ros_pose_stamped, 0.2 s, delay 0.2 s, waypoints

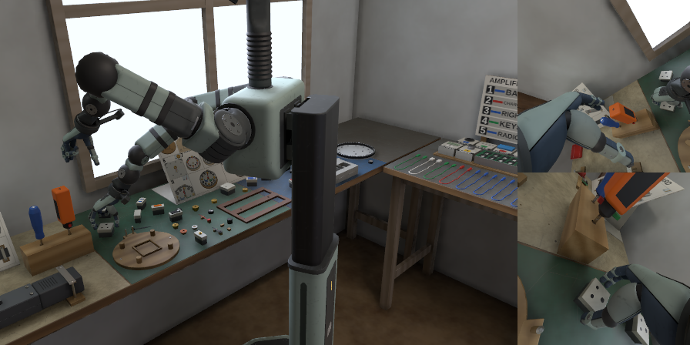R 591 90 37, 0 1 -100, 89 46 0, 57, tips 13 4 105, 20 74 105, 5 75 105, -9 34 55. L 524 204 325, 0 0 -100, -100 0 0, 81, tips 13 11 103, 20 -89 104, 5 -89 105, -8 -34 56. Base. Camera -413 1117 800, 36 -84 -40, -92 -39 -2
right_pose: {position: {x: 0.5913, y: 0.0895, z: 0.0367}, orientation: {x: -0.519, y: -0.855, z: -0.002, w: 0.003}}
right_gripper: {position: 0.0574}
right_thumb: {thumb_x: 0.0128, thumb_y: 0.0045, thumb_z: 0.1047}
right_index: {index_x: 0.0199, index_y: 0.0743, index_z: 0.1053}
right_middle: {middle_x: 0.0051, middle_y: 0.0747, middle_z: 0.1053}
right_ring: {ring_x: -0.0085, ring_y: 0.0339, ring_z: 0.0553}
left_pose: {position: {x: 0.5236, y: 0.2037, z: 0.3253}, orientation: {x: 0.708, y: -0.707, z: 0.000, w: 0.000}}
left_gripper: {position: 0.0806}
left_thumb: {thumb_x: 0.0127, thumb_y: 0.0106, thumb_z: 0.1032}
left_index: {index_x: 0.0197, index_y: -0.0889, index_z: 0.1043}
left_middle: {middle_x: 0.0053, middle_y: -0.0895, middle_z: 0.1053}
left_ring: {ring_x: -0.0084, ring_y: -0.0339, ring_z: 0.0557}
base: {forward: 0.0000, left: 0.0000, turn_left: 0.000}

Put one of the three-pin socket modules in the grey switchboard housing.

right_pose: {position: {x: 0.5911, y: 0.0897, z: 0.0358}, orientation: {x: -0.519, y: -0.854, z: -0.003, w: 0.003}}
right_gripper: {position: 0.0467}
right_thumb: {thumb_x: 0.0128, thumb_y: 0.0105, thumb_z: 0.1047}
right_index: {index_x: 0.0199, index_y: 0.0673, index_z: 0.1053}
right_middle: {middle_x: 0.0051, middle_y: 0.0677, middle_z: 0.1053}
right_ring: {ring_x: -0.0080, ring_y: 0.0333, ring_z: 0.0563}
left_pose: {position: {x: 0.5238, y: 0.2033, z: 0.3253}, orientation: {x: 0.707, y: -0.707, z: 0.000, w: -0.001}}
left_thumb: {thumb_x: 0.0126, thumb_y: 0.0103, thumb_z: 0.1033}
left_index: {index_x: 0.0197, index_y: -0.0890, index_z: 0.1043}
left_ring: {ring_x: -0.0084, ring_y: -0.0339, ring_z: 0.0556}
base: {forward: 0.0002, left: 0.0006, turn_left: 0.001}
